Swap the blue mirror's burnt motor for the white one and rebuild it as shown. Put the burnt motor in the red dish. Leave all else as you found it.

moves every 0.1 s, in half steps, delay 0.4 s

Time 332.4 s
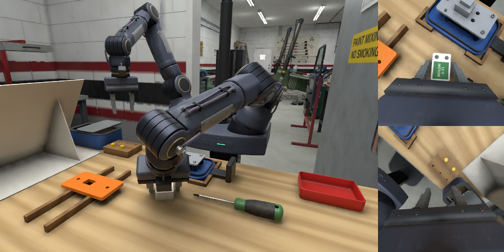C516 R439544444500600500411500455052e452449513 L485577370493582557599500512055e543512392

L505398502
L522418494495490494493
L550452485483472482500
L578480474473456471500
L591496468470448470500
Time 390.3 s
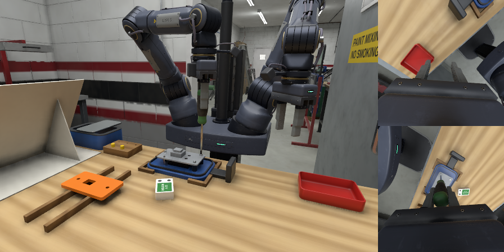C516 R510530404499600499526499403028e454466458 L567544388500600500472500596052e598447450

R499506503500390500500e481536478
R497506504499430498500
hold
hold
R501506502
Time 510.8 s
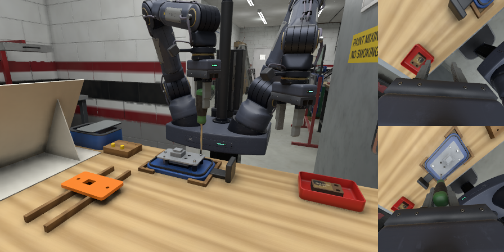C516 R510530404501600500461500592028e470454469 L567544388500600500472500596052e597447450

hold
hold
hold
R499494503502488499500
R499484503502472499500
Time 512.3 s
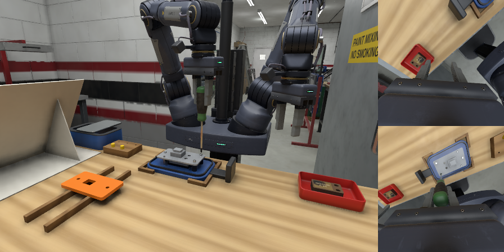C516 R510528404501600501420500560028e468454468 L567544388500600500472500596052e597447450

R499498503500384500500
R499498503500386500500e477520480
R499500503500388500500
R499500503500384500500
R501500502500386500500
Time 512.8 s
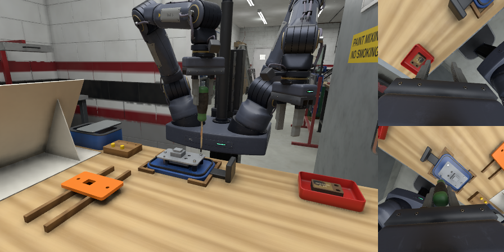C516 R510528404500600501409500458028e462459464 L567544388500600500472500596052e597447450

R499500503500384500500
R499498503500386500500e478526482
R499498503500386500500
R499500503500384500500
R501500502500388500500
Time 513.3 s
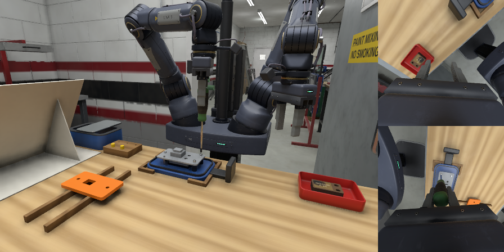C516 R510528404498600501494501400028e456464460 L567544388500600500472500596052e597446450

R501498502500386500500e480530481
R501500502499396498500
R499508503500440500500
R499514503500494500500
R502510504500552500500
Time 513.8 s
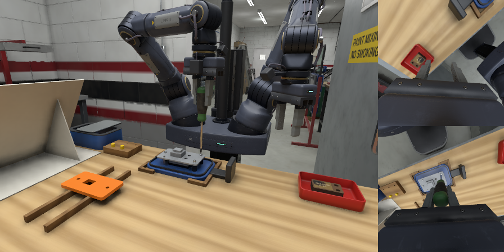C516 R510528404498600499585501447028e451470455 L567544388500600500472500596052e597447450

R500504504500594500500e512480512
R500504504500612500500
R499504503500618500500
R499504503500616500500
R499504503500616500500e519482511
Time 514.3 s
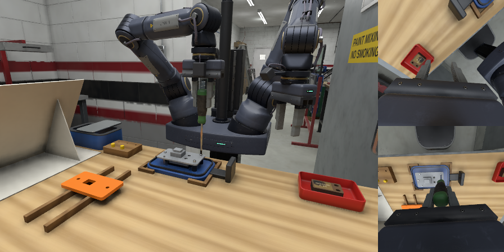C516 R510530404499600499590500457028e450473453 L567544388500600500472500596052e597446450

R500504504500620500500
R500504504500618500500
R500504504500620500500
R499504503502620499500
R499504503502616499500
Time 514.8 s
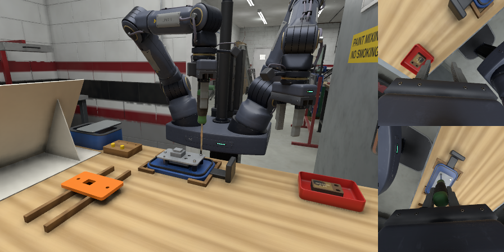C516 R510530404498600500505500400028e454466458 L567544388500600500472500596052e597447450

R500504504502618499500e518486509
R500504504500618500500
R500504504500620500500
R502504504502618499500
R501504502502618499500
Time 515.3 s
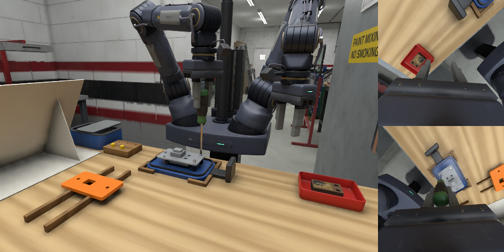C516 R510530404499600501414500449028e460460463 L567544388500600500472500596052e597447450

R502504504500616500500
R500504504499618498500e517490512
R499504503499618498500
R499504503501618497500
R501504502500616500500
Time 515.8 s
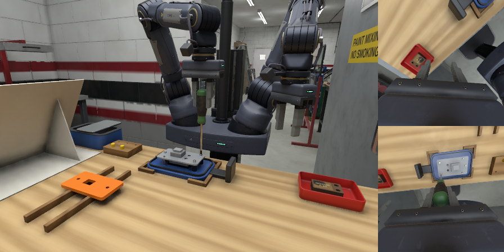C516 R510530404500600501415500552028e466456466 L567544388500600500472500596052e597446450

R502504504500612500500
R499504503500570500500
R499504503499528498500
hold
hold
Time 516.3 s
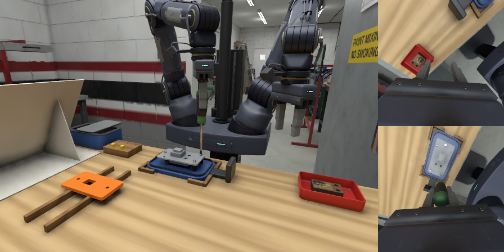C516 R510530404501600500505500600028e472452470 L567544388500600500472500596052e597447450

R501494502500490500500
R501484502500472500500
R499484503500438500500
R500492504500404500500
R499498503500390500500e473514484
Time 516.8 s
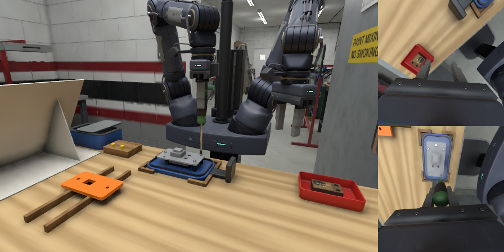C516 R510530404501600499525500597028e474452471 L567544388500600500472500596052e597447450

R499500503500386500500
R499500503502384499500
R499498503502386499500
R499498503500386500500
R499500503500386500500
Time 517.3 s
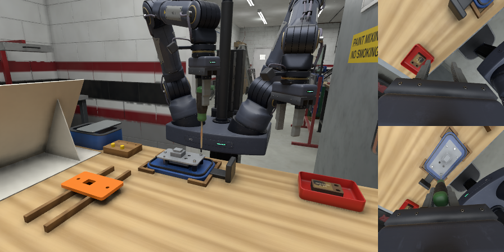C516 R510528404501600500451500587028e470453470 L567544388500600500472500596052e597447450

R500500504500386500500e476518482
R499498503500386500500
R499498503500384500500
R499498503500388500500
R499500503500384500500
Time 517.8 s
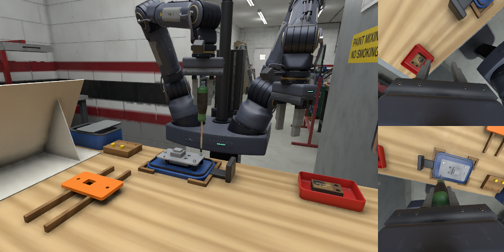C516 R510528404500600502400500500028e465457466 L567544388500600500472500596052e597447450

R499500503500386500500e475522481
R499500503500386500500
R499500503500384500500
R499498503500384500500
R501498502500386500500
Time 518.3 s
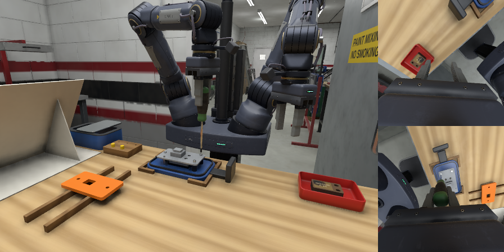C516 R510528404498600501452500412028e459461462 L567544388500600500472500596052e597447450

R499500503500386500500e478528482
R501500502500386500500
R499500503500384500500
R501500502500396500500
R499506503500440500500
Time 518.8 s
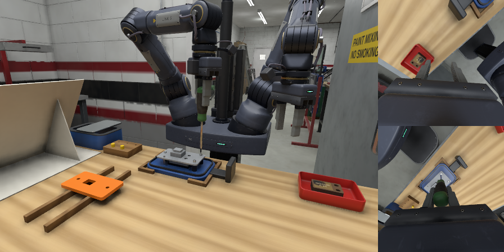C516 R510528404498600500554501416028e453467457 L567544388500600500472500596052e597446450

R499514503500496500500e493512494
R500510504499552498500e502498504
R499504503500594500500e512482512
R499504503500612500500
R499504503500618500500
